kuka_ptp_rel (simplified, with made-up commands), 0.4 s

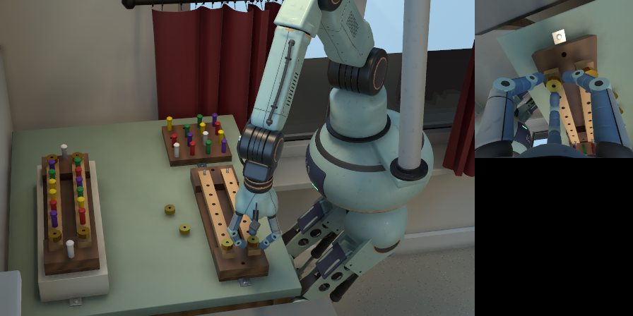R joints -46 27 111 -11 37 101, 301 332 70, 0 0 -100, 69 -73 0, 36, tips 0 -26 145, 23 11 146, -22 15 146. Torso joints 242. Base. Camera 659 1476 1155, -21 -78 -59, -97 22 5

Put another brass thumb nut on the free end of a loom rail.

PTP_REL {A1 3.79, A2 -2.33, A3 -0.90, A4 1.33, A5 2.65, A6 -7.09}
GRIP(40.3)
SET_thumb({thumb_x 0.0, thumb_y -0.8, thumb_z 1.2})
SET_middle({middle_x -0.3, middle_y -1.1, middle_z -0.2})
